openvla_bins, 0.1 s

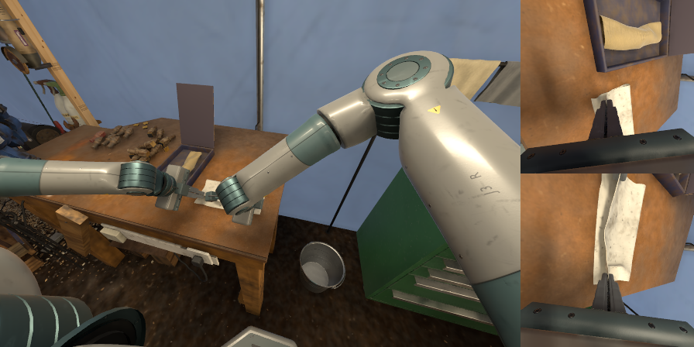R -19 110 640, 13 24 96, 21 -95 21, 2. L -226 79 673, 26 26 93, 21 -96 21, 2. Base. Head 15 42. Camera 591, 0 -74 -67

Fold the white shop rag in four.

128 128 128 128 128 128 0 128 128 128 128 128 128 0 128 128 128 128 128
